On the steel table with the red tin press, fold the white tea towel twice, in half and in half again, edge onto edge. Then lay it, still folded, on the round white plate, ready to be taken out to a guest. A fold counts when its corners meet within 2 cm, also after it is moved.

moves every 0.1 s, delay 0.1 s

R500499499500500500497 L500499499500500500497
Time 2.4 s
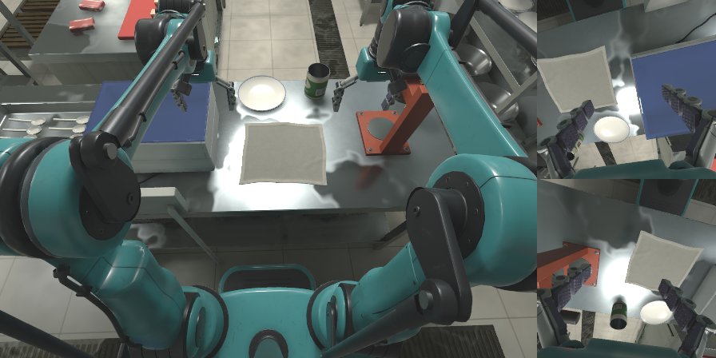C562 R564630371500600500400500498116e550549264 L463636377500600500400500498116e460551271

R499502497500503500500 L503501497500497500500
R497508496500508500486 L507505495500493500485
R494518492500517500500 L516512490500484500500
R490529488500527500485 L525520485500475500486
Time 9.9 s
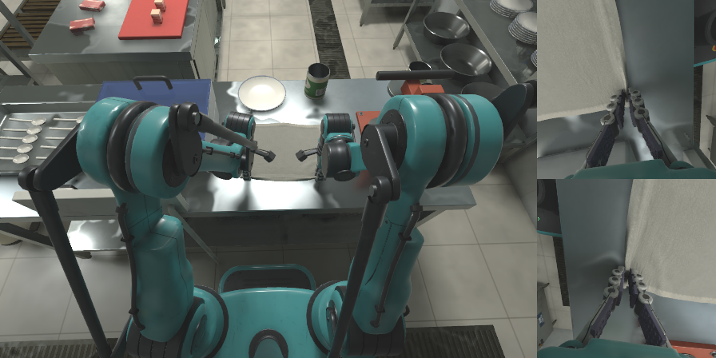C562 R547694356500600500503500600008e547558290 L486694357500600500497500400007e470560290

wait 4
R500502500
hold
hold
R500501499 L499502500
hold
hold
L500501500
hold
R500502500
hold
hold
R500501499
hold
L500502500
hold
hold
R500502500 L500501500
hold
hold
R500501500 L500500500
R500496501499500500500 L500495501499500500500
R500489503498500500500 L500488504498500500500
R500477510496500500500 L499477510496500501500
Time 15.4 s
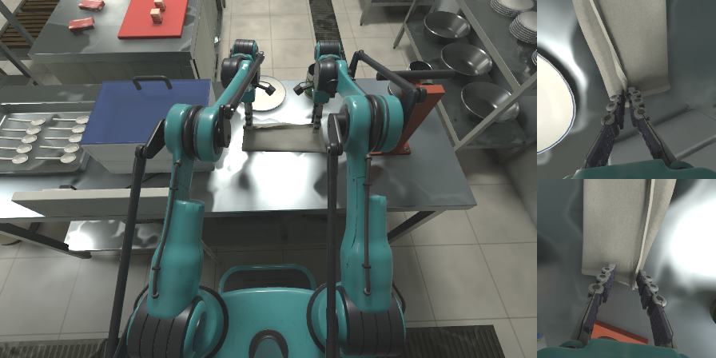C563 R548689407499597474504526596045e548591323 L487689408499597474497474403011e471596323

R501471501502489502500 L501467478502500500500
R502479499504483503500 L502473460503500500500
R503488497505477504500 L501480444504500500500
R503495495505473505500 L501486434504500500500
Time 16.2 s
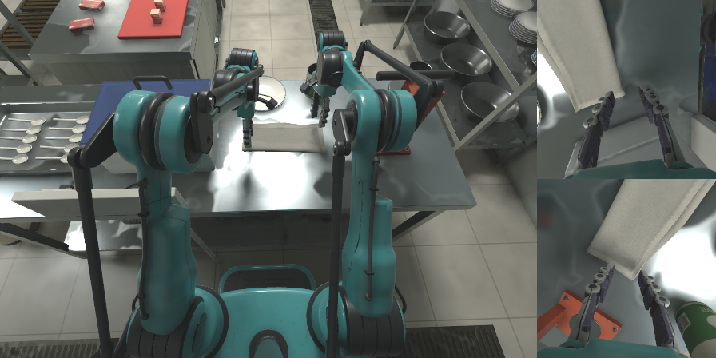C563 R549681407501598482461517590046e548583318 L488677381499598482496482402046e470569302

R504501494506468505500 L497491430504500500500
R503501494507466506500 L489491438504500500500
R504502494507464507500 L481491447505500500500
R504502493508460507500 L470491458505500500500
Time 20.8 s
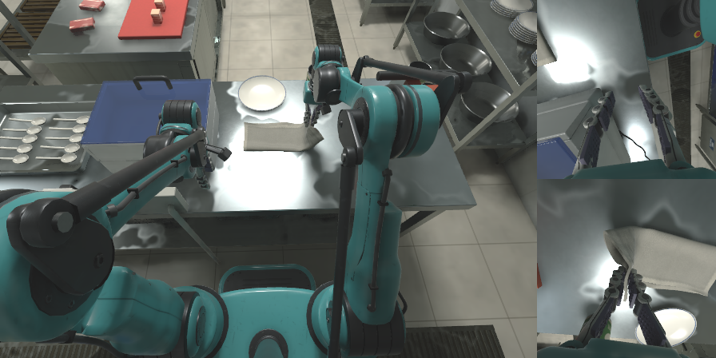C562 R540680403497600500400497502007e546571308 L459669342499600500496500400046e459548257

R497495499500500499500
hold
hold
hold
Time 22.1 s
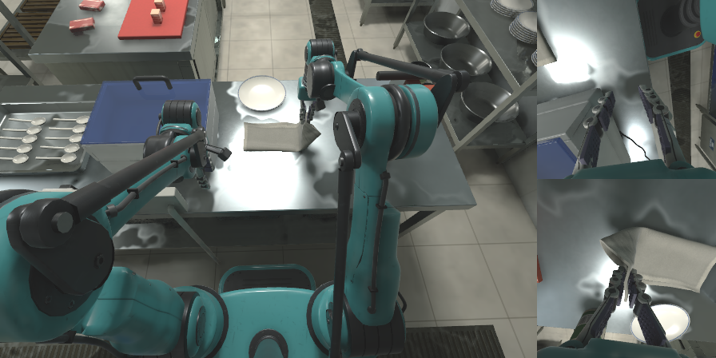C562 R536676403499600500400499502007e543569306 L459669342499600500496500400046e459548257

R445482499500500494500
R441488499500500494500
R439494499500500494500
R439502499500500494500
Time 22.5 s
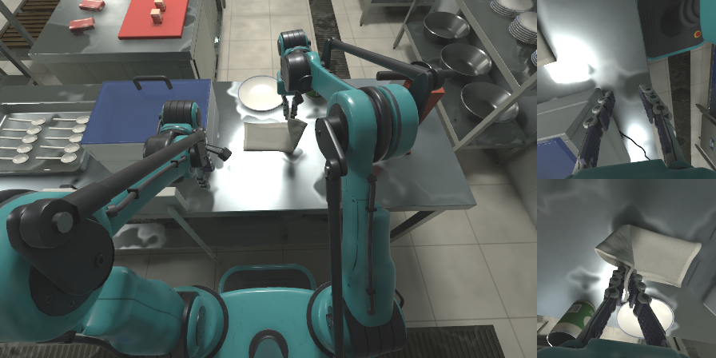C562 R521671403506600500400506502007e536570305 L459669342499600500496500400046e459548257

R440510499501500494500
R443519499501500494500
R447527499500500494500
R456535499500499495500
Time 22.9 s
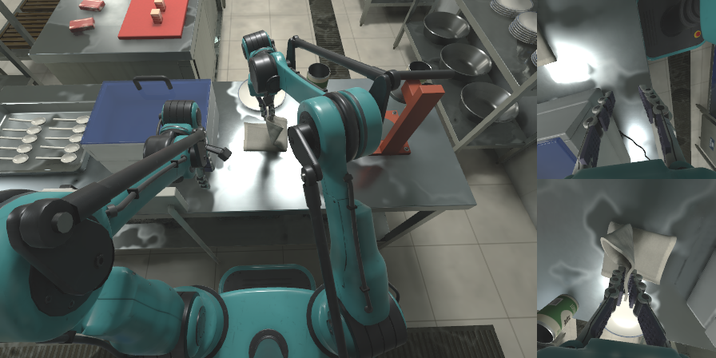C562 R502673403512599500401512502007e527574307 L459669342499600500496500400046e459548257

R465540500
R476537499500500498500
R485530499 L501499499
R492518499
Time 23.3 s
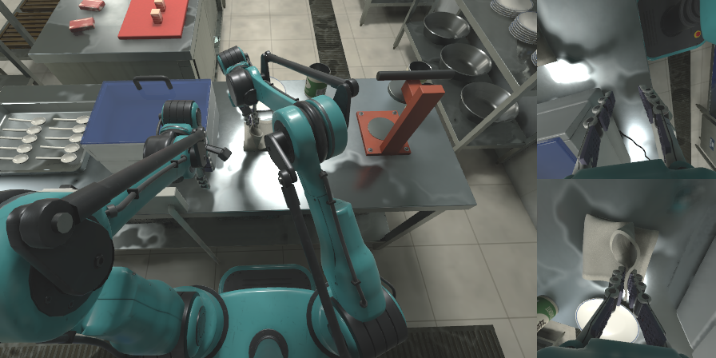C562 R490684403517599500401517501007e519583312 L459669342499600500496500400046e459548256

hold
hold
hold
hold
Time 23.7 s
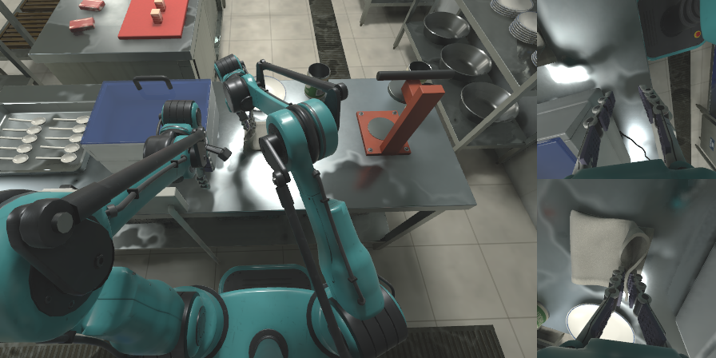C562 R488689403517598500402517502007e517586314 L459669342499600500496500400046e459548257

R500499499
R499498499500500500521
R497496499
R496492499501500500540
R495483498501500500533
R496474497501503501518
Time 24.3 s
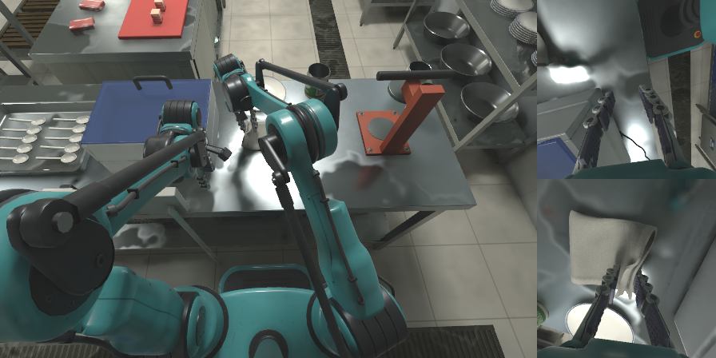C562 R487689403517598500402517502037e517586313 L459669342499600500496500400046e459548257

R498470495502510502500
R502472492503518503500
R507480488505528505500
R511489484507537506500
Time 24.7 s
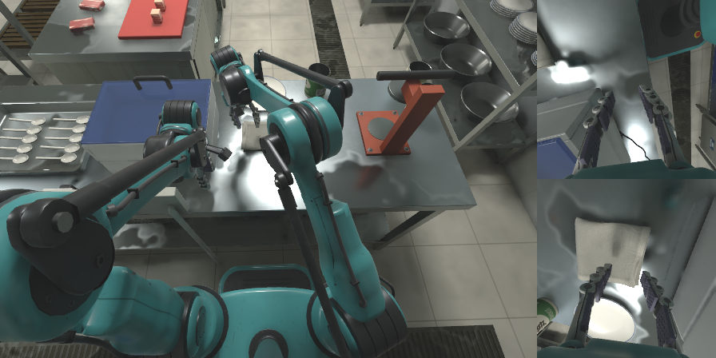C562 R486681402516599500402516510055e518582311 L459669342500600500496500400046e459548257

R513496481508543507500
R514499480508545508500
R514500480508546508500
R515500481508546508500
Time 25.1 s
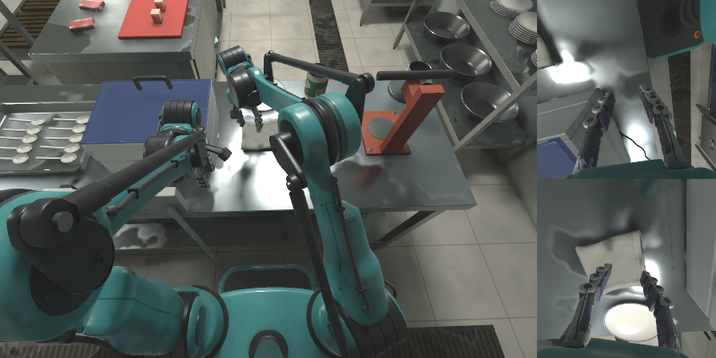C562 R489679397510599503413507549055e522574305 L459669342500600500496500400046e459548257

R515500481508546508500
R515500481508546508500
R515500480508546508500
R514501481508545508500
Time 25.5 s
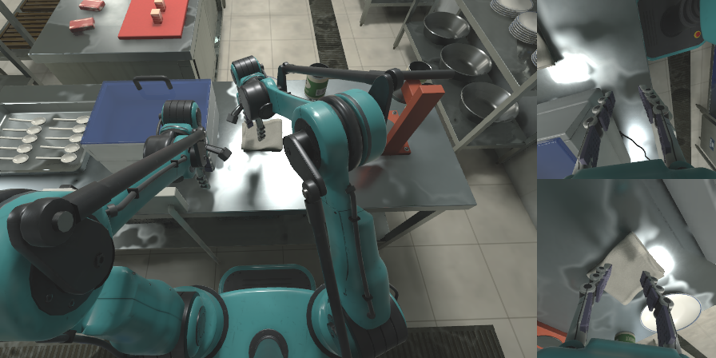C562 R494679392504600508446495584055e526568299 L459669343500600500496500400046e459548257

R513504483507541508500
R511508486506534506500
R508510490504524504500
R505511494502514502500
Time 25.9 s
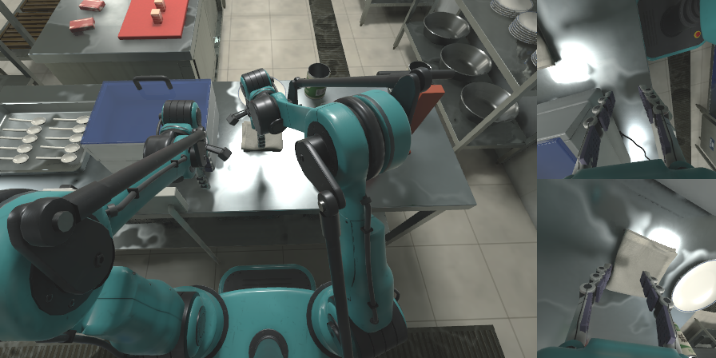C562 R498680387501599515489485598055e529563294 L459669343500600500496500400046e459548257

R502508496501507501500
hold
hold
hold
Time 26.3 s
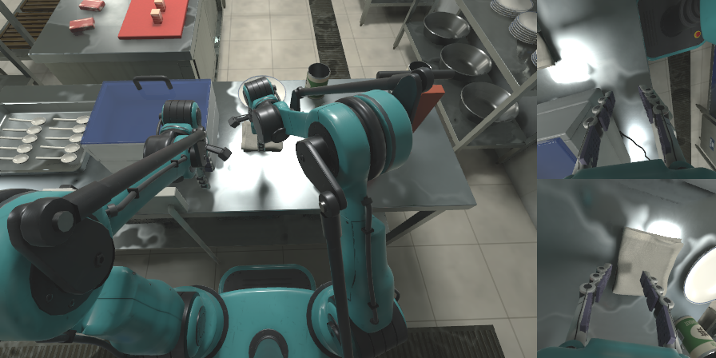C562 R499683385501599517502483598055e529563294 L459669343499600500496500400046e459548257

hold
R500506499
R500518499
R500527499
R500530500
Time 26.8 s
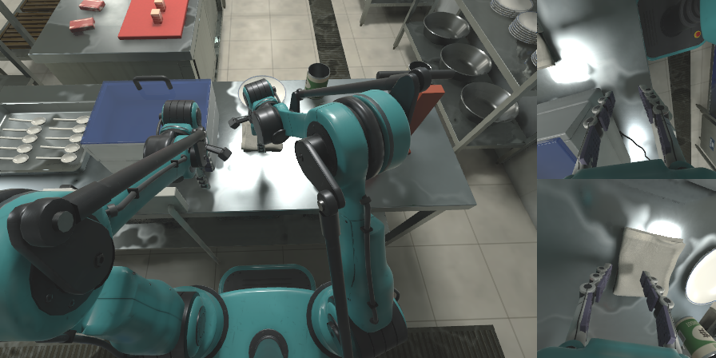C562 R499685385501598517502483598055e529564295 L459669343499600500496500400046e459548257

R500525500
R500518499
R501511501
R501506503
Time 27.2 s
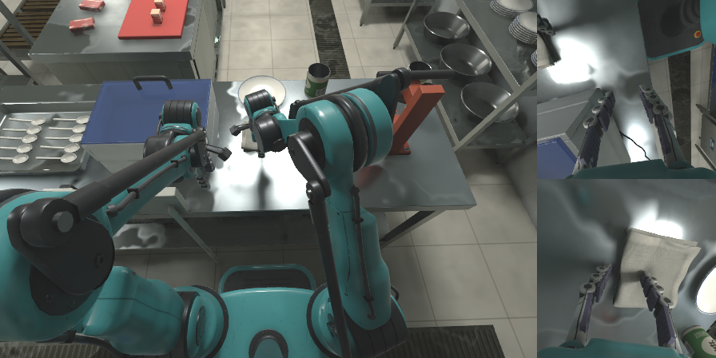C562 R498693385501598517502483598055e527568300 L459669343499600500496500400046e459548257

R501504506500500500488
R501502508
R501502509501500500476
R500502509
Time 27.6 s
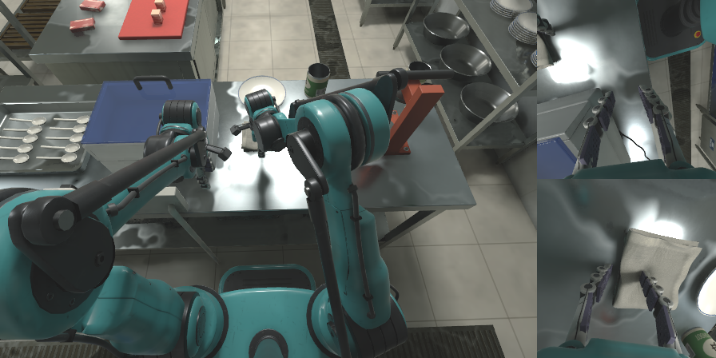C562 R499694387501599516502484599048e527568301 L459669343499600500496500400046e459548258

R500501506500500500490
R500501507500500500490
R500501507499500500490
R500502507499500500490
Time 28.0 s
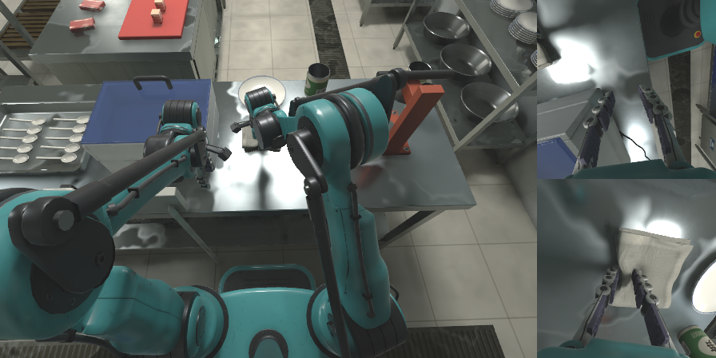C562 R499693389501598518502482598024e527569302 L459669343499600500496500400046e459548257

R500501506499500500491
R500501505500500500492
R500501503500500500493
R500501502500500500494
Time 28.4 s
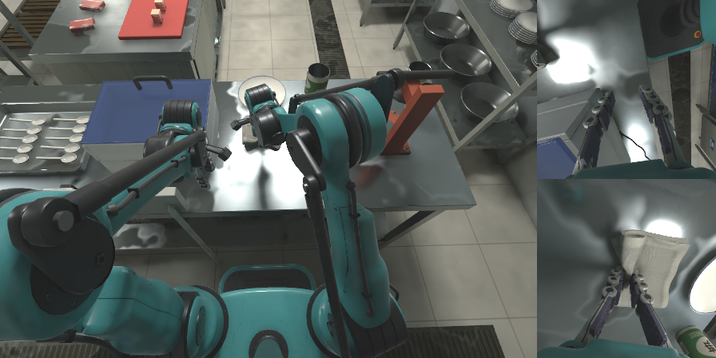C562 R499693391501598517502483598012e527570303 L459669343499600500496500400046e459548257

R500502501500500500494
R500502500
hold
hold
hold
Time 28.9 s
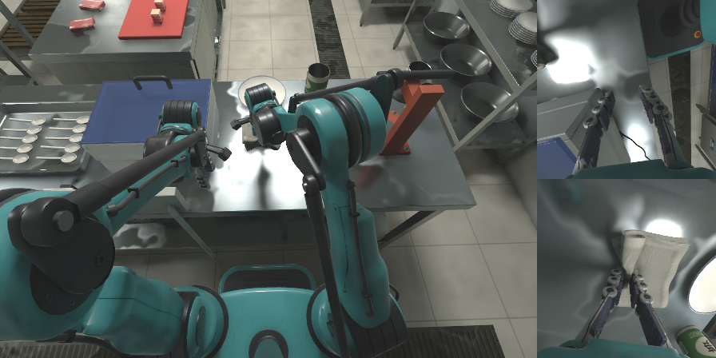C562 R499693392501598518502482598011e527570303 L459669343499600500496500400046e459548257

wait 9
R500494501
R500487503501499500500
R500474506503499500500
R501461510504499501500
R501451517506500501500
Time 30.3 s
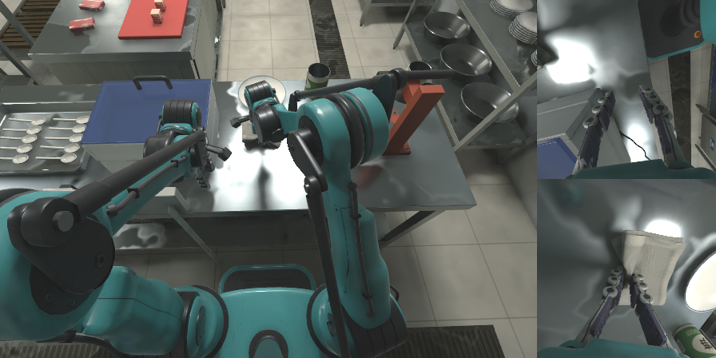C562 R499690392501598518501482598011e528569301 L459669343499600500496500400046e459548257

R501446524507500501500
R501445533508500500500
R500447540509500500500
R500454547510500500500
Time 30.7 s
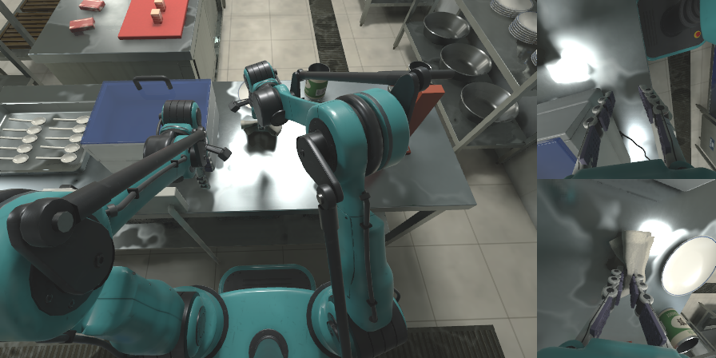C562 R499675399500597524501476597011e530564296 L459669343499600500496500400046e459548257

R500463553510500500500
R500476560511500500500
R500488566511500500500
R500497571512500500500
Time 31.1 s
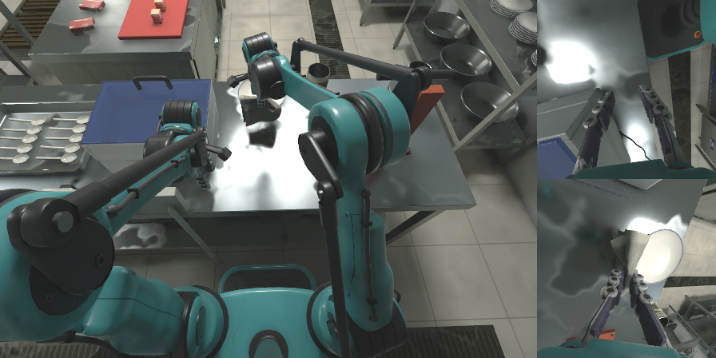C562 R499663414500595532501468595010e530566298 L459669343499600500496500400046e459548257

R500502574512500500500
R501504575513500500500
R500504575513500500500
R500504572512500501500
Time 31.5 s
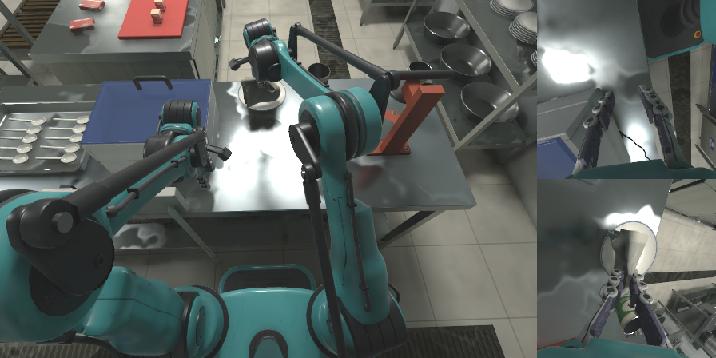C562 R499662436501591542501458591010e529576310 L459669342499600500496500400046e459548257

R500504568511500501500
R501504555510500501500
R501503541508500500500
R501501523
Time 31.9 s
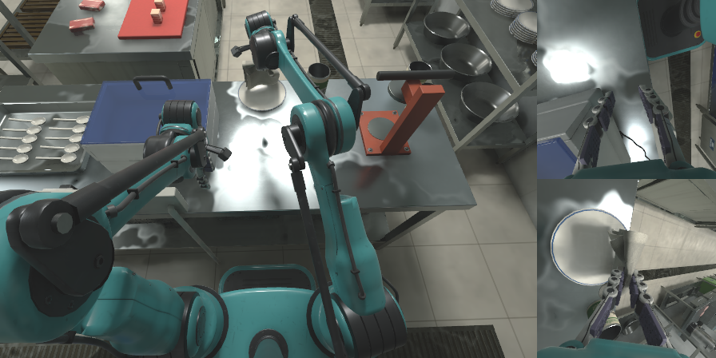C562 R499664458500586551501449586010e527592321 L459669342499600500496500400046e459548256

hold
R500499503
hold
hold
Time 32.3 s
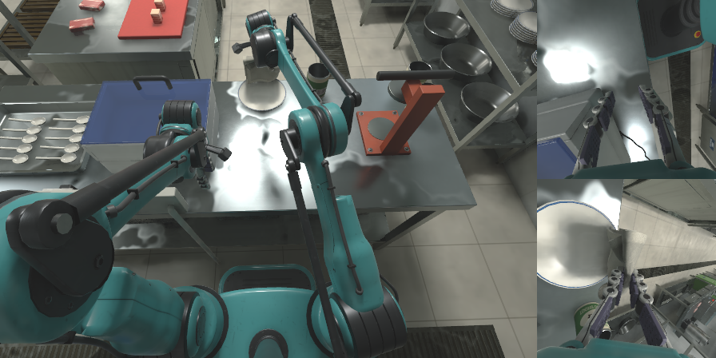C562 R499664464501584555501445584010e527598324 L459669342499600500496500400046e459548256

hold
R500499499501500500500
hold
hold
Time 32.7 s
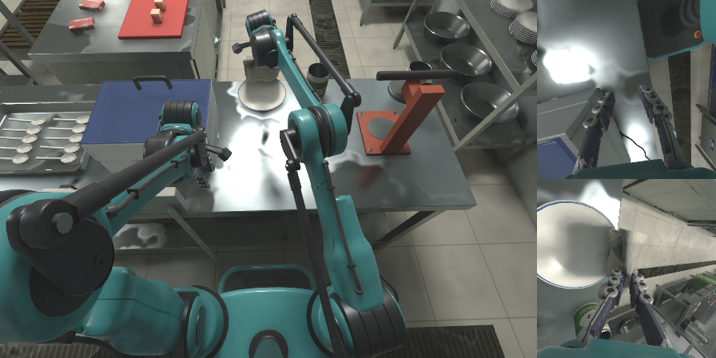C562 R499664464501583555501445583010e527598324 L459669342499600500496500400046e459548256

hold
hold
hold
hold
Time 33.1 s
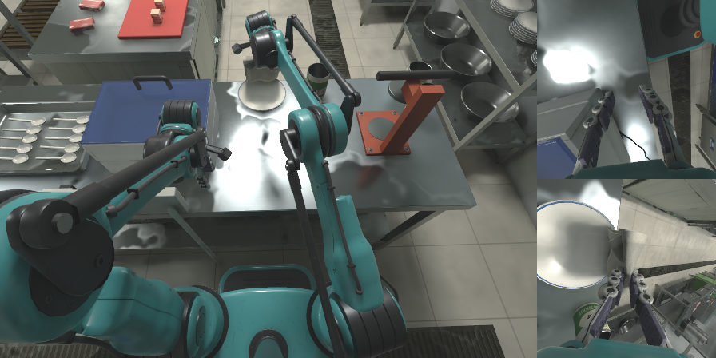C562 R499665464501583555501445583010e527598324 L459669342499600500496500400046e459548256

hold
hold
R500502495
R500507489500500500500
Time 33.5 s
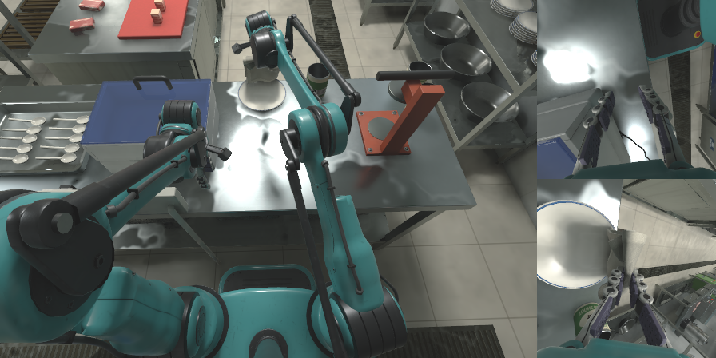C562 R499665464501583555501445583010e527598324 L459669342499600500496500400046e459548256

R500514480499500500500
R500522472498500500500
R500528467
R499532465498500500500
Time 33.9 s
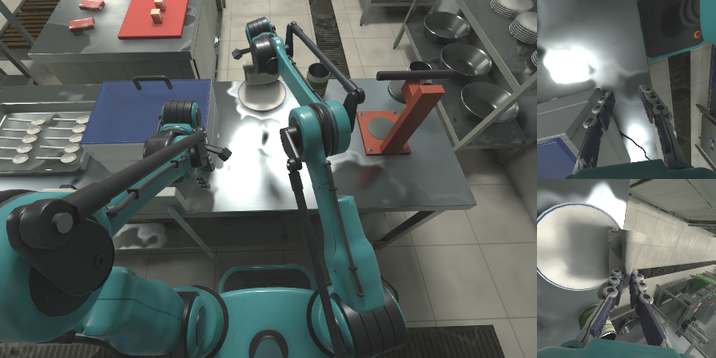C562 R499668460501584555501445583010e527594322 L459669342499600500496500400046e459548256

R499534466
R500534469
R500534473
R501531477
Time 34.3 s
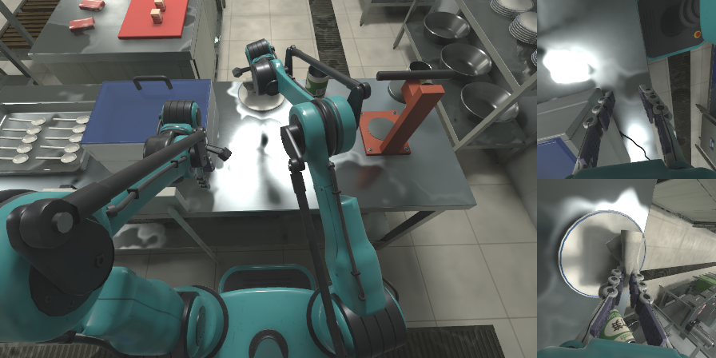C562 R498679450501584554501446584010e526588319 L459669342500600500496500400046e459548257

R500526482
R500519487
R500511492
hold
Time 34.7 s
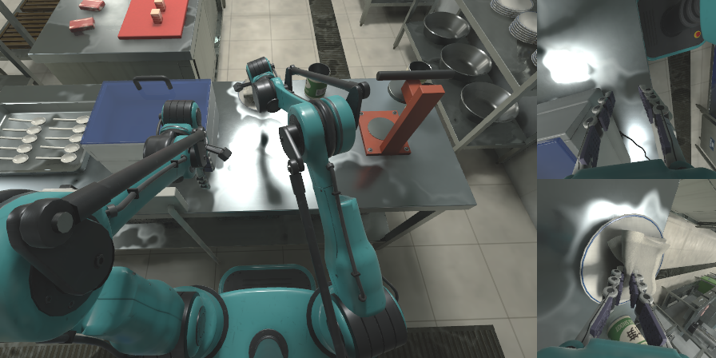C562 R498688444501584554501446584010e526588318 L459669342499600500496500400046e459548257

hold
hold
hold
R500498498500500500507
R500497497500500500529
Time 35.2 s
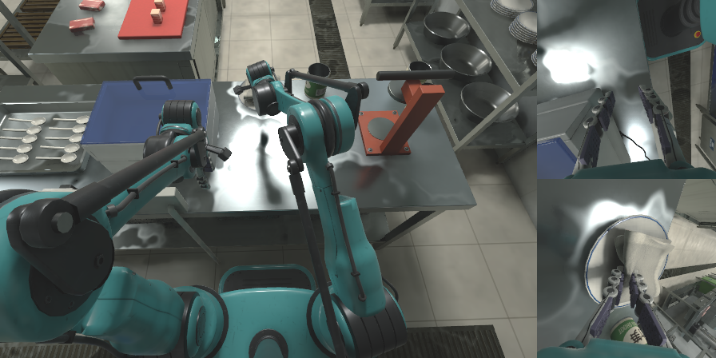C562 R498689443501585553501447585010e526588318 L459669342499600500496500400046e459548257

R501496496
R501494495500500500534
R501486493
R500476492499501500500
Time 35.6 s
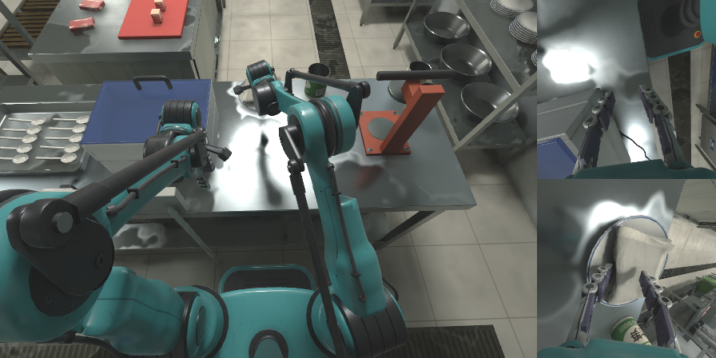C562 R498688442501585553501447585056e526587318 L459669342499600500496500400046e459548257

R500461491495501500500
R500448493491500500500
R500439496486500500500
R501436499483500501500
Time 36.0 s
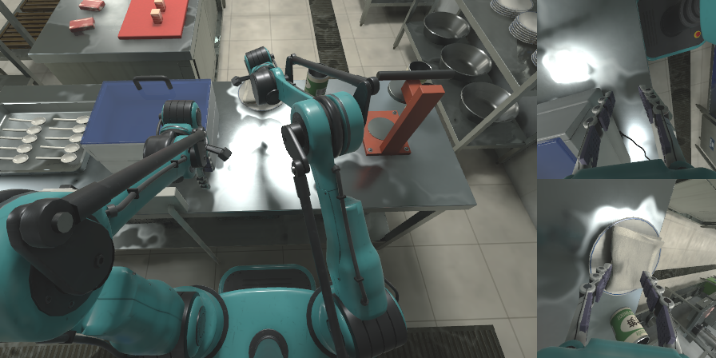C562 R498677440501588548502452588056e527582314 L459669342499600500496500400046e459548257

R501443500483500501500
R501456500487500501500
R501473499492500500500
R501486499496500500500
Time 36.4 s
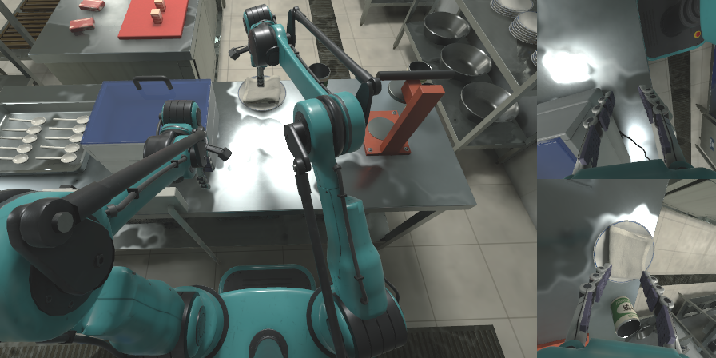C562 R498660440500594533502467594056e528583315 L459669342499600500496500400046e459548257

hold
hold
hold
hold
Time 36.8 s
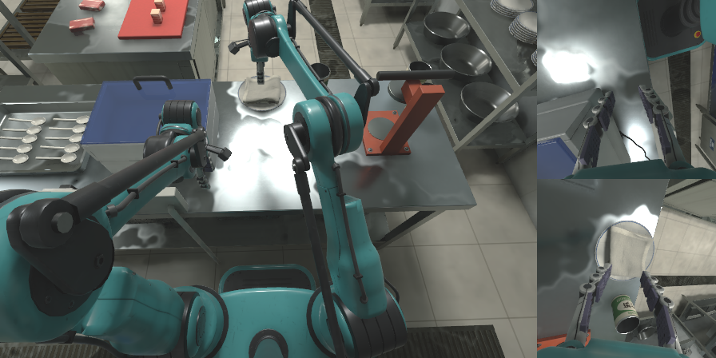C562 R498658440500595531502469595056e528585317 L459669342499600500496500400046e459548257

hold
hold
hold
hold
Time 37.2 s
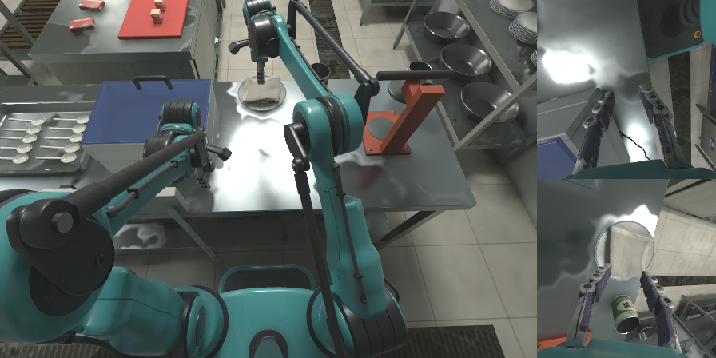C562 R498658440500595531502469595056e528585317 L459669342499600500496500400046e459548257

hold
hold
hold
hold
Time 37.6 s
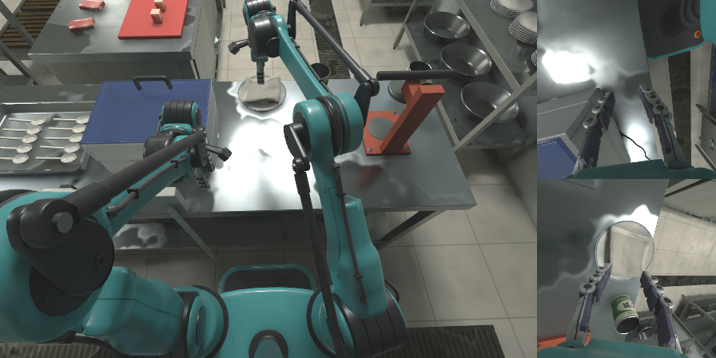C562 R498658440500595531502469595056e528585317 L459669342499600500496500400046e459548257

done
